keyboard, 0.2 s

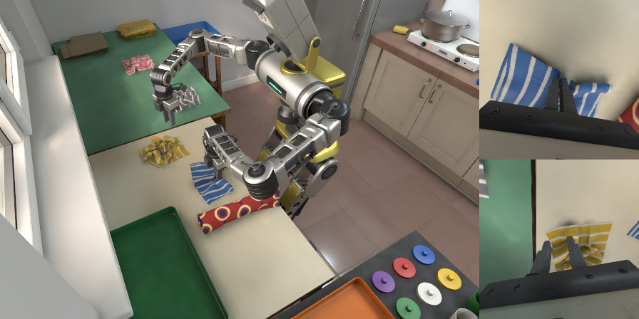R -296 821 1028, 0 100 0, 76 0 -66, 29. L -82 899 790, 1 100 0, 51 0 -86, 4. Base. Camera 919, 0 72 70, 100 0 0

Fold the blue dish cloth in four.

L> a1 r6 e1 z26
